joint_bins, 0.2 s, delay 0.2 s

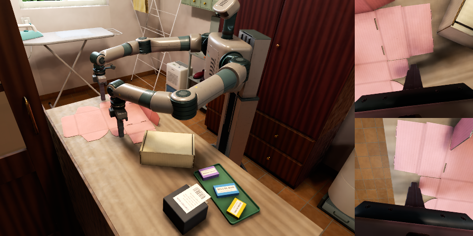R joints 85 14 -88 54 85 -87 25, 778 -123 21, 0 0 -100, -25 97 0, 0. L joints 86 41 -92 88 87 -85 61, 672 275 23, 0 0 -100, -25 97 0, 0. Torso joints 662. Base. Camera 636 1254 767, -21 -81 -55, -98 21 6

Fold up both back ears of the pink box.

127 127 128 128 127 128 130 0 128 125 128 127 128 128 129 0 128 128 128 128
